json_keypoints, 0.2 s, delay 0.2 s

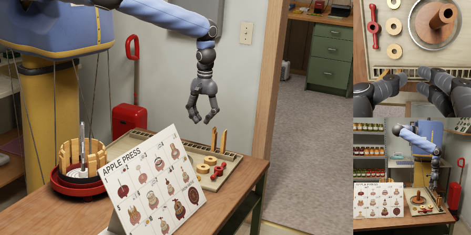R 795 49 181, 0 1 -100, -98 -21 0, 15, tips 0 -19 177, 15 18 178, -15 18 179. Camera 1908 -1496 948, -58 72 -37, 77 64 5
{"arm": {"points": [794.9, 48.4, 301.0, 812.2, 52.8, 181.1, 778.2, 45.4, 181.0], "thumb": [0.0, -19.3, 176.8], "index": [15.2, 17.9, 178.3], "middle": [-15.2, 18.2, 178.5]}}

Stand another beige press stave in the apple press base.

{"arm": {"points": [821.4, 101.9, 280.2, 838.6, 106.3, 160.2, 804.9, 97.4, 160.1], "thumb": [0.0, -19.4, 176.8], "index": [15.2, 18.6, 178.5], "middle": [-15.2, 18.1, 178.6]}}
